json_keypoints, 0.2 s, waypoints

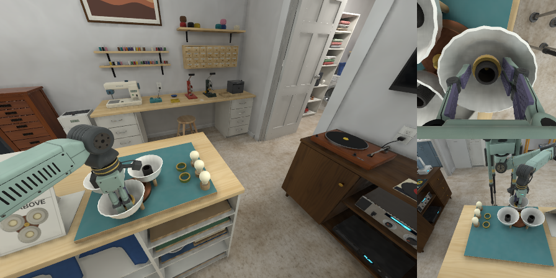R 611 139 98, 0 -1 -100, -99 -15 0, 57. Base. Camera 240 -30 529, 79 -29 -54, -34 -94 0
{"arm": {"points": [611.0, 140.5, 218.3, 648.9, 144.8, 98.3, 573.2, 133.6, 98.4]}, "base": [0.0, 0.0, 0.000]}

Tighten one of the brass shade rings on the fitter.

{"arm": {"points": [611.1, 140.3, 218.3, 630.3, 172.3, 98.0, 591.8, 106.1, 98.6]}, "base": [0.4, -0.7, 0.000]}
